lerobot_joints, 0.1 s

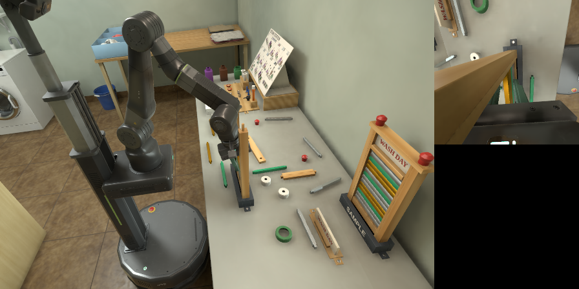R joints 24 29 97 8 42 -119, 471 -229 148, 23 0 -97, -97 0 -23, 28. Torso joints 444. Base. Camera 361 -923 814, 3 79 -62, 99 -11 -9
{"j1.pos": 23.7, "j2.pos": 28.8, "j3.pos": 97.1, "j4.pos": 7.9, "j5.pos": 42.1, "j6.pos": -119.0, "grip.pos": 26, "t1.pos": 443.6, "forward.pos": 0.0, "left.pos": 0.0, "turn_left.pos": 0.0}

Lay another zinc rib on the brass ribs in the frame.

{"j1.pos": 23.7, "j2.pos": 27.4, "j3.pos": 96.4, "j4.pos": 7.6, "j5.pos": 44.1, "j6.pos": -118.6, "grip.pos": 26, "t1.pos": 443.7, "forward.pos": -0.2, "left.pos": 0.2, "turn_left.pos": 0.0}
